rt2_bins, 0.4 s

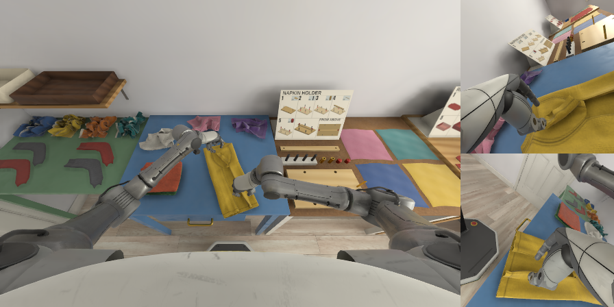R 386 -61 851, 2 -13 -99, 0 99 -13, 17, tips 15 27 134, 16 74 136, 7 46 80, -11 44 71. L 644 71 857, 7 -18 -98, -57 80 -18, 16, tips 15 -29 134, 17 -75 135, 7 -47 80, -11 -43 72. Base. Head 0 54. Camera 129 -1 1529, 58 0 -81, 0 -100 0

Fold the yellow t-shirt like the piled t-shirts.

0 138 136 112 149 132 98 233 127 130 128 128 123 128 128 128 128 128 128 128 136 112 114 158 139 147 236 129 125 128 128 130 128 128 128 128 128 128 128 128 128 128 128 128
